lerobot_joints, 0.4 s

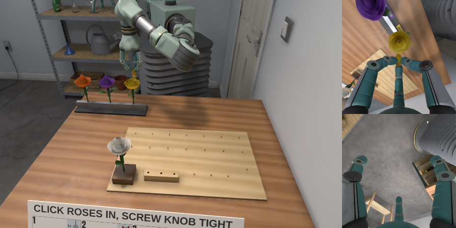R joints -1 136 7 108 -74 97 79, 348 -400 343, 0 0 -100, 0 100 0, 142, tips 0 -82 147, 71 41 147, -71 41 147. L joints 89 73 -57 125 -136 156 -130, 326 367 244, -2 -1 -100, -50 -87 2, 10, tips 0 13 146, 11 -6 146, -11 -7 146. Torso joints 312. Base. Camera 492 1307 672, -28 -76 -58, -94 34 0
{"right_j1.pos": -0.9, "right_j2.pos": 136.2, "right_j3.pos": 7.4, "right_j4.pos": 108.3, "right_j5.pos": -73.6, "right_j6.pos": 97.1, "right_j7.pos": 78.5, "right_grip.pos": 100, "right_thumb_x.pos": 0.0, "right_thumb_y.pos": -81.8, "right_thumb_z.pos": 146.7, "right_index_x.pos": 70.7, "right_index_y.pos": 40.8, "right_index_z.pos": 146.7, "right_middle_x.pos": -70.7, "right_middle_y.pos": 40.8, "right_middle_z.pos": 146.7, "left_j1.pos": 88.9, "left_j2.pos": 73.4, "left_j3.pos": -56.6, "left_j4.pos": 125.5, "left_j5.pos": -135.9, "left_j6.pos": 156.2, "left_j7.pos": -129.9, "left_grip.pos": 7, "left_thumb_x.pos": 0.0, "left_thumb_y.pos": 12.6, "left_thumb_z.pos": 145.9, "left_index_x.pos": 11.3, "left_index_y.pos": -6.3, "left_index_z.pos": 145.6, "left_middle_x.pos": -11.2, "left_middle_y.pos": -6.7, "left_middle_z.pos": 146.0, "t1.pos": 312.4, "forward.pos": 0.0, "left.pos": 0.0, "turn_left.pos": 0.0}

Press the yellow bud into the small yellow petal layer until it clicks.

{"right_j1.pos": -0.9, "right_j2.pos": 136.2, "right_j3.pos": 7.5, "right_j4.pos": 108.2, "right_j5.pos": -73.6, "right_j6.pos": 97.1, "right_j7.pos": 78.5, "right_grip.pos": 100, "right_thumb_x.pos": 0.0, "right_thumb_y.pos": -81.8, "right_thumb_z.pos": 146.7, "right_index_x.pos": 70.7, "right_index_y.pos": 40.8, "right_index_z.pos": 146.8, "right_middle_x.pos": -70.7, "right_middle_y.pos": 40.8, "right_middle_z.pos": 146.8, "left_j1.pos": 86.6, "left_j2.pos": 72.2, "left_j3.pos": -54.6, "left_j4.pos": 125.3, "left_j5.pos": -134.7, "left_j6.pos": 155.0, "left_j7.pos": -127.6, "left_grip.pos": 0, "left_thumb_x.pos": 0.0, "left_thumb_y.pos": 2.4, "left_thumb_z.pos": 140.8, "left_index_x.pos": 0.0, "left_index_y.pos": 0.5, "left_index_z.pos": 138.6, "left_middle_x.pos": 1.1, "left_middle_y.pos": 1.4, "left_middle_z.pos": 138.8, "t1.pos": 312.4, "forward.pos": 0.0, "left.pos": 0.0, "turn_left.pos": 0.0}
